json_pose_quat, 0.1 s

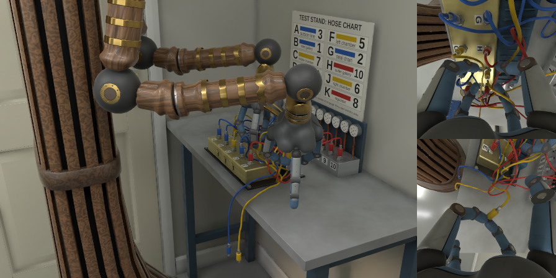R 393 -328 984, 19 40 -90, 89 -45 -1, 0, tips 0 -9 162, 114 0 177, 0 9 161, -127 0 172. L 448 -64 945, -9 -1 -100, 71 70 -7, 59, tips 0 42 178, 37 0 179, 0 -37 179, -42 -1 179. Camera -202 -1204 1485, 35 86 -38, 92 -39 -3
{"right": {"position": [0.393, -0.328, 0.984], "rotation": [0.122, -0.831, -0.508, -0.191], "gripper": 0.000, "thumb": [0.000, -0.009, 0.162], "index": [0.114, 0.000, 0.177], "middle": [0.000, 0.009, 0.161], "ring": [-0.127, 0.000, 0.172]}, "left": {"position": [0.448, -0.064, 0.945], "rotation": [0.039, -0.385, -0.922, 0.023], "gripper": 0.059, "thumb": [0.000, 0.042, 0.178], "index": [0.037, 0.000, 0.179], "middle": [0.000, -0.037, 0.179], "ring": [-0.042, -0.001, 0.179]}}

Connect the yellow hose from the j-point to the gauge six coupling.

{"right": {"position": [0.391, -0.313, 0.991], "rotation": [0.139, -0.820, -0.515, -0.206], "thumb": [0.000, -0.003, 0.158], "index": [0.115, 0.000, 0.177], "middle": [0.000, -0.005, 0.148], "ring": [-0.122, 0.000, 0.174]}, "left": {"position": [0.450, -0.063, 0.968], "rotation": [0.040, -0.385, -0.922, 0.023], "thumb": [0.000, 0.043, 0.178], "middle": [-0.001, -0.036, 0.179], "ring": [-0.045, 0.000, 0.179]}}
